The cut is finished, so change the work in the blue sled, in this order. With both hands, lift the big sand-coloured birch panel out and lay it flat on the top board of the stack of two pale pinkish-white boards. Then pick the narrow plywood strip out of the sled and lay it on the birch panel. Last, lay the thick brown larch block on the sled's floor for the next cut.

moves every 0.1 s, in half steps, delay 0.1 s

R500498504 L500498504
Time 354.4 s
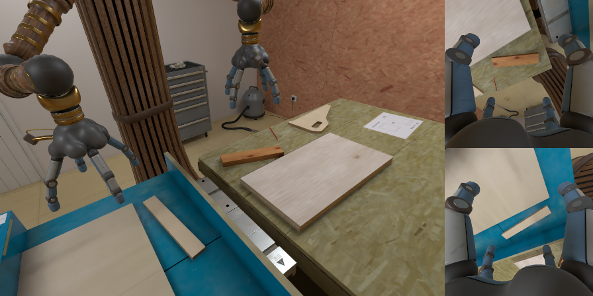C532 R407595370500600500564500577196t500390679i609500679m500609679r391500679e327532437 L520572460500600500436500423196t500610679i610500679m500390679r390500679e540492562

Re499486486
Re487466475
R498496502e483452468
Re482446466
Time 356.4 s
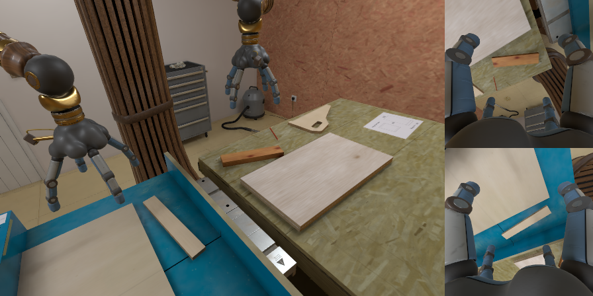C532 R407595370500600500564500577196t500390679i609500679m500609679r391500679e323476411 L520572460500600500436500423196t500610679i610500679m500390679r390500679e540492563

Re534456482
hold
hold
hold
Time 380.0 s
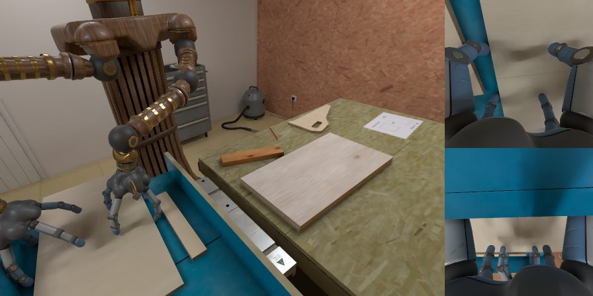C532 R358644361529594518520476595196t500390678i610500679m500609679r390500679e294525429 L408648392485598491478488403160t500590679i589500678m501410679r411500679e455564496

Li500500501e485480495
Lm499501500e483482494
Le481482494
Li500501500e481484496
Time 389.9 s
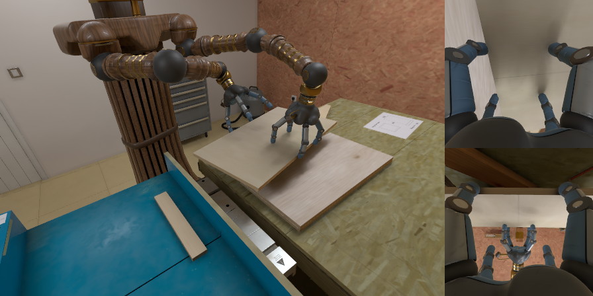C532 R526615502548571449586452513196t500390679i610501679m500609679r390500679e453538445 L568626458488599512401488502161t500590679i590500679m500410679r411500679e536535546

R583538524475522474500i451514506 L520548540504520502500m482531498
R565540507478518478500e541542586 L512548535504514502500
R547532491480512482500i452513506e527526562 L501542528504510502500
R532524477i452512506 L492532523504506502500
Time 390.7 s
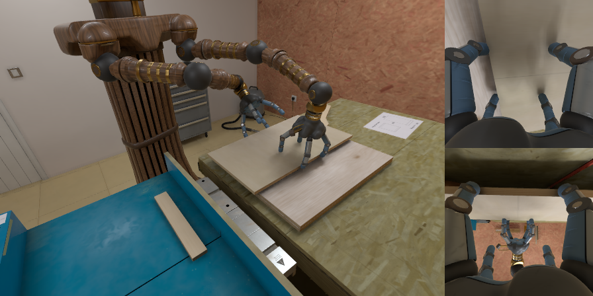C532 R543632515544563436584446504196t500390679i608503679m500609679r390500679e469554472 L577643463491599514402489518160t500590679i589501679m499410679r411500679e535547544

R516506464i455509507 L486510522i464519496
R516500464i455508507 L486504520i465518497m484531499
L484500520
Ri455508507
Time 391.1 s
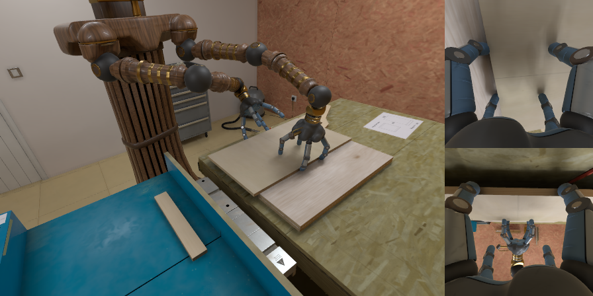C532 R543635516543563436584446504196t500390679i608502679m500609679r390500679e469556473 L577646463491599513402489518160t500590679i588502679m499411679r411500679e535549544

Rt500526506i456508507 Li466517497m484530499
hold
Ri456508507 Li467516497m485530499
R515488466t500525506i457508507 L488498515504502504500
R511488471i457507507 L493496509504502502500
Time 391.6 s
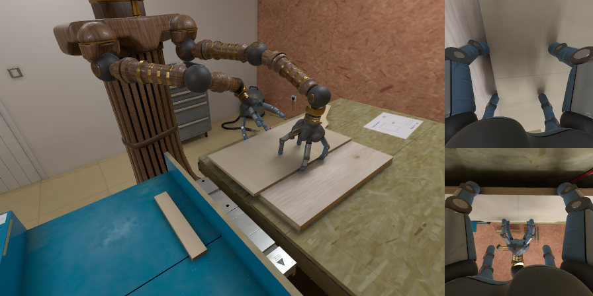C532 R543636516544563436584446504196t500390679i608501679m500609679r390500679e469556473 L577646463491599513402489518159t500590679i588502679m499411679r411500679e535549544

R502488480 L498494500502500500500i468515498m486529499
R491488493i458507506e506498515 L501488494500500500500
R490490497t500520504i463507505e508492521 L502474496t500505500i478512500m489519500r494500500
R492492497t500513502i471507503e508488521 L496458502t500511500i490512502m490507502r489500500
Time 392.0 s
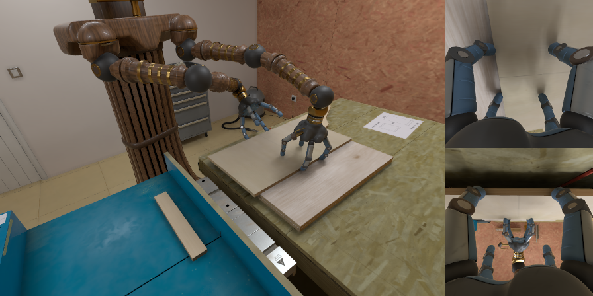C532 R541634517545561435583444505187t500403683i595502683m500609679r390500679e469556474 L579646460492599512402489518149t500590679i578508680m493421680r411500679e533550541

R495496494t500505501i479505502e508484519 L498454504498502498500t500514500i506506504m491492503r484500499
R500500496489502493500t500492499i497501501e508486521 L507460493493502495500t500511501i524495503m505472502r485500500
R500500500t500487497i528494496 L520472476487500491500t500507501i534488498m514469498
Rt500484496i534493494 L530480459480500486500t500506500i528488496m512476496
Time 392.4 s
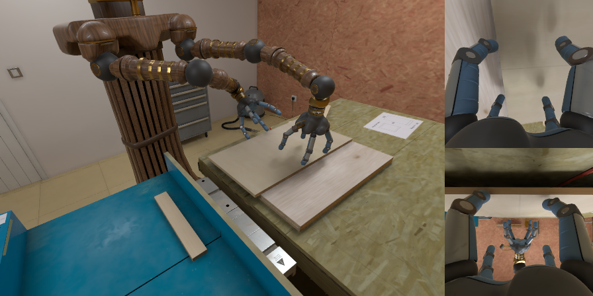C532 R540634517546556431581442507183t500407684i577506686m500609679r390500679e470553477 L581637459494599509402493519178t500606679i587512684m488408683r392500679e534546542

R496498498496500496500t500487496i527495493 L537484448474500483500t500505499i517490496m508487496
Ri528495492 L540484444470500481500m504494498
R496502504496500498500i529494491 L545486445470500479500t500501500
R497504506i530493490 L547486445468500479500t500499500
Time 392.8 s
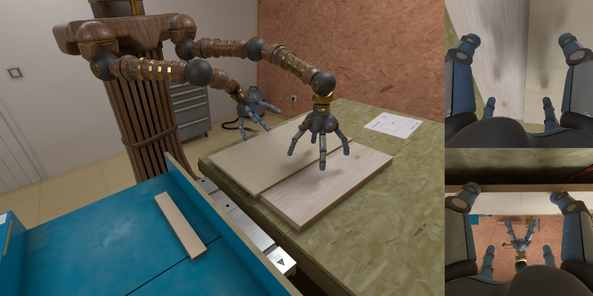C532 R540633516547553430579439508196t500391679i593506683m500609679r390500679e471552478 L590635447506599490402508519196t500611679i609500679m499391679r390500679e535544544

R497504506496500500500t500499500i531493489e503498510 L544486443467500477500
Ri531492488 L542486443467500477500
R496500502494498501500i507497497 L541486446468500479500
Ri491500504 L539486450468500479500
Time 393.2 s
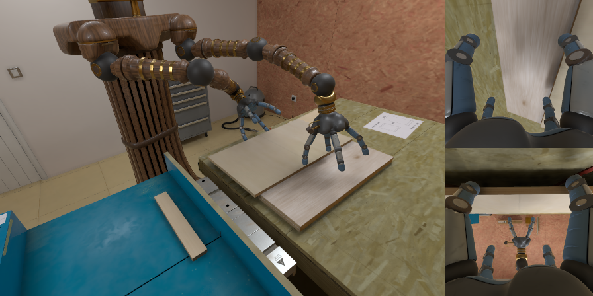C532 R540634517548551429579439509196t500390679i624499673m500609679r390500679e471552480 L601632434521592468405527515196t500610679i609500679m500390679r390500679e537544546

R494496503498500498500i487501506 L537486450467500477500
R494494501498500498500i490501504 L535486452467500477500
R494496503498500498500i495501502 L536488456467500477500e498522496
R496498502498500498500 L534490460467500477500
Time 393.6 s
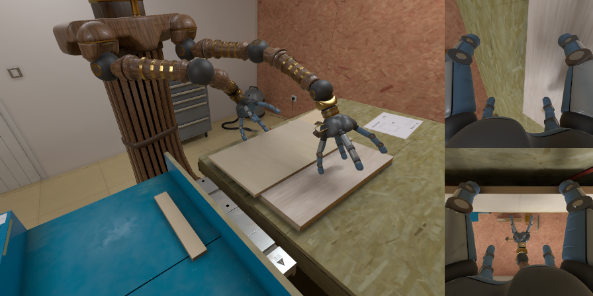C532 R539633517549549428578439511196t500390679i611499678m500609679r390500679e472552481 L610629422534579449410543507196t500610679i609500679m500390679r390500679e538547548

R498498502498500498500 L530488463469500477500
R496498500498500498500 L525490469470500479500
R496496500498500498500 L518500476474500483500
L508518483483500488500e486554485
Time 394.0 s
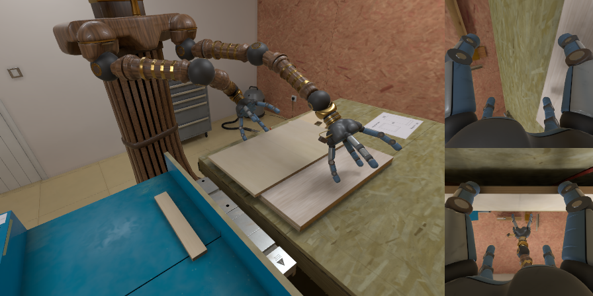C532 R539633518549547427577438512196t500390679i610500679m500609679r390500679e472553483 L619628413545558433418557495196t500610679i609500679m500390679r390500679e537551547

L499532492489500491500e489560487
R498498498 L498540500e485556490
R501498494 L494528503e487540487
R507498485 L492516505
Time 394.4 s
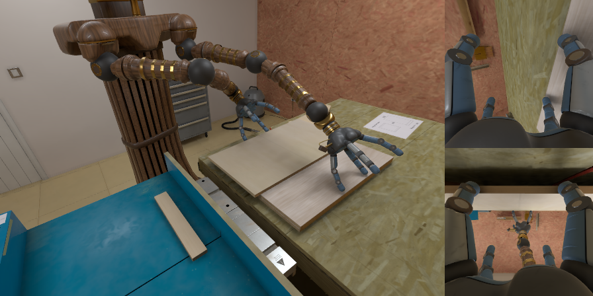C532 R539633518549547427577438512196t500390679i610500679m500609679r390500679e472553483 L620633412547553430420560492196t500608679i609500679m500390679r391498679e536558546

R515500472 Lr499503499
R522500463 Lt500503499
R529500453e494492477 Lt500505498r498506499
R531500451t500502500e494492479 Lr497506499
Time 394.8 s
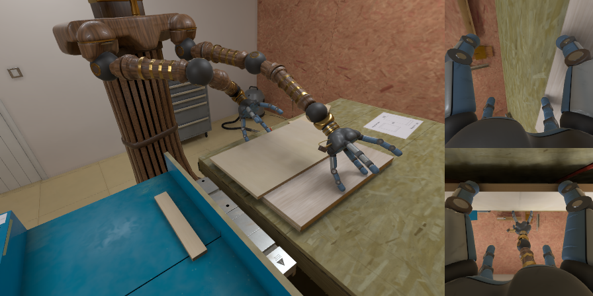C532 R543633512549548427578438512196t500389679i611499679m500609679r390500679e471552479 L620634412547553429420559491196t500606680i609500679m500390679r392496679e535560545

R531500451e494494481 Lt500506498r496507499
R529500451i498501501e492496477 Lt500507498r496508499
R529498451e494496483 Lr495508498
R529498451t500501501i497501501 Lt500508497r495508498
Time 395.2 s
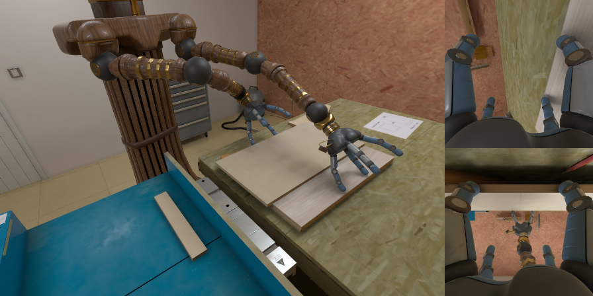C532 R550633502549548427578438512196t500390678i611500678m500609679r390500679e470550475 L620633412547553430420559491196t500607680i609500679m500390679r392497680e535560545

R529500451 Lr495508498
R529500451i496501501 Lt500508497r494509498
R531500449t500502501e490514477 L490512503t500508497r494509497
R531498449e492514481 L490508503t500509497r493509497
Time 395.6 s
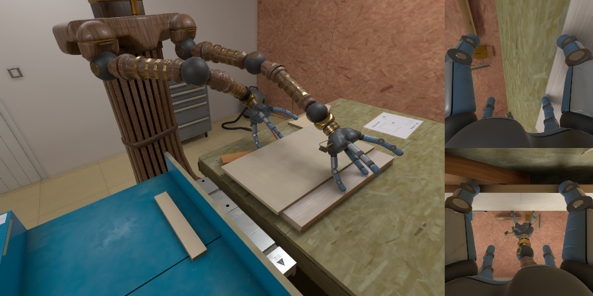C532 R556633493549548427578438512196t500390679i611500678m500609679r390500679e468549470 L620633412547553430420560491196t500608679i609500679m500390679r393499680e535560545

R529498449e492508483 L488488505
R529500451i496501502e495504488 L488462505t500508497r492507497
R524498457e497504492 L490434505t500502498
R519498466i495501502e497506494 L490420505t500495502r502496501
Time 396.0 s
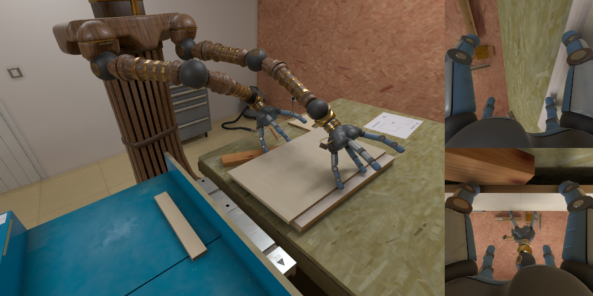C532 R563633483549548427578439511196t500390679i611500678m500609679r390500679e466550466 L620628411547553430420560492196t500616677i609500679m500390679r386507677e536556546

R512498477e498504496 L490434505t500494502r504494502
R505498485 L490458503r505494502
R501500490 L490484503t500498501
hold
